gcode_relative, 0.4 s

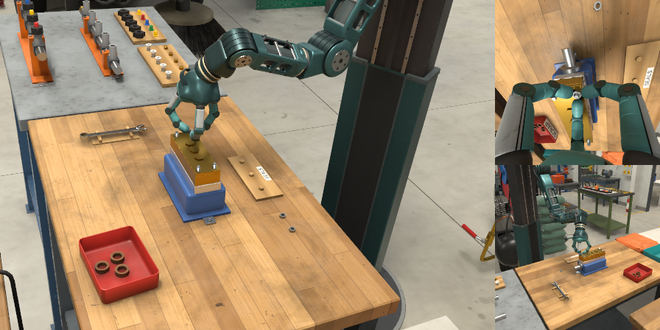R 501 -232 115, 9 -6 -99, -29 95 -8, 15, tips 0 -16 136, 14 8 137, -14 8 137. Base. Camera 1417 469 807, -72 -43 -55, -56 82 9

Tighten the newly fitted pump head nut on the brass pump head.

G91 G1 X-0.5 Y-0.5 Z0.3 A-2.4 B3.0 C32.6 S15.5
